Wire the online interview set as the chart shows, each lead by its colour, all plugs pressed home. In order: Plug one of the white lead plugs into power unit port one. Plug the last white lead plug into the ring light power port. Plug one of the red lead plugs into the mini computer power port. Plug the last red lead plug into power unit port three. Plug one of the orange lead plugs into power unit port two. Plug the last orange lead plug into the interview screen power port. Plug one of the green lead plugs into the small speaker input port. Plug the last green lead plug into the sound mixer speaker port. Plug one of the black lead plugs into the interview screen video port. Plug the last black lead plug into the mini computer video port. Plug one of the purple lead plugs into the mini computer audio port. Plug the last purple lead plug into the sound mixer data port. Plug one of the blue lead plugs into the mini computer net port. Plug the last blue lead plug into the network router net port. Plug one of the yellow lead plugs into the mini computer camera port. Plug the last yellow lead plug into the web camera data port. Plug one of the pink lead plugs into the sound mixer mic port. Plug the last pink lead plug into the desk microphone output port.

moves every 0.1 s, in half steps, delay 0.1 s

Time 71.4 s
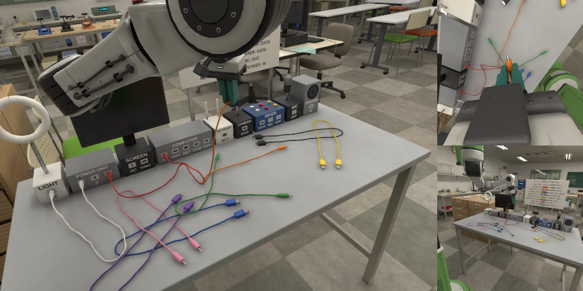C533 R500577425509598520591500458012e427541372

R382514442500472500500e462508355
R381520447499472502500e478508357
R382524452499472502500e492506366
R381532460500470500500e503506374
R381538464500470500500
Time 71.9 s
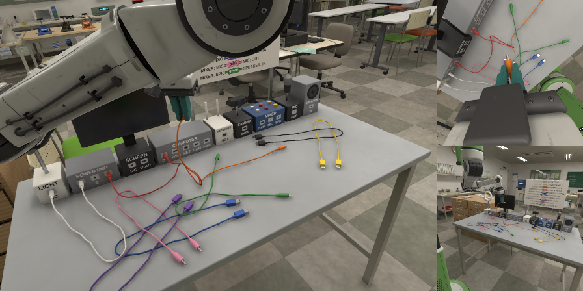C533 R469581411504598521599500483012e418543334

R383544471500470500500
R385550478500470500500
R386558486499470502500e527530450
R387564495500470503500
R392572504500472503500
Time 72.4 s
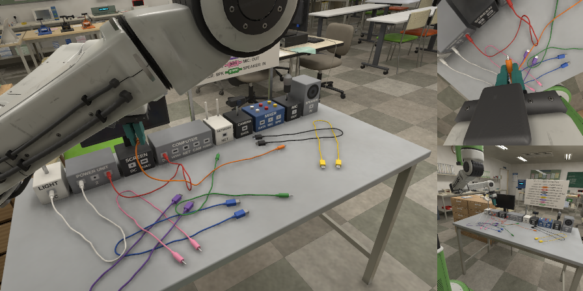C533 R438594404499598521599499511012e423547311

R397578510500472500500
R399580515500472500500
R401578516500472503500
R408574516500474503500
R416570515502478501500e501516537
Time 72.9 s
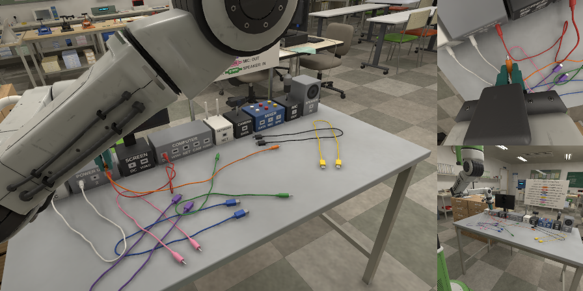C533 R411614406493598520593499536012e427555313

R437564519502484501500e500512538
R454556522500488503500
R473548524
R485538522
R494526518
